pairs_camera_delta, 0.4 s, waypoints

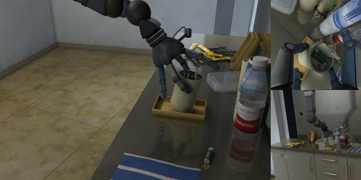R 161 -24 822, 61 77 18, -30 43 -85, 68, tips 0 -36 147, 90 0 145, 1 48 146, -96 0 143. Base. Camera 453, -2 -89 -45

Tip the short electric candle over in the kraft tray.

position x=-28 y=+5 z=+12 rotation rx=+0.1 ry=-0.1 rz=+0.2 grip=-15 thumb thumb_x=+0 thumb_y=+6 thumb_z=-2 index index_x=+7 index_y=+0 index_z=-3 middle middle_x=-2 middle_y=-7 middle_z=-1 ring ring_x=-8 ring_y=+0 ring_z=-5 | base forward=+0 left=+0 turn_left=+0.0
